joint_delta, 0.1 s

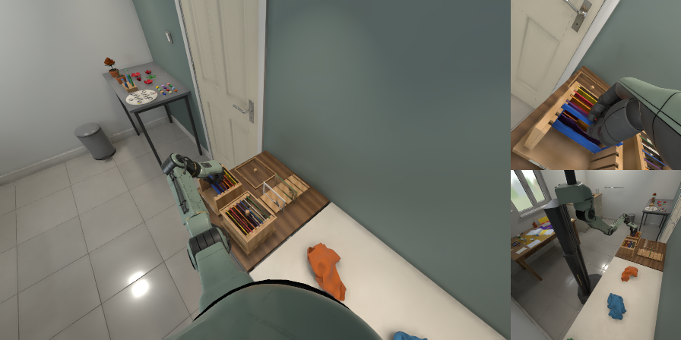R joints -46 39 62 -42 -91 75, 644 385 140, 8 -7 -99, 83 -55 10, 2, tips 19 45 148, 30 66 150, 9 66 150, -14 51 67. Torso joints 709. Base. Head 17 47. Camera 106 23 889, 65 19 -74, 29 -96 0

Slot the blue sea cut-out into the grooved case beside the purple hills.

R500500500500500500503t500498500i500502500m500502500r500499501 B500500500
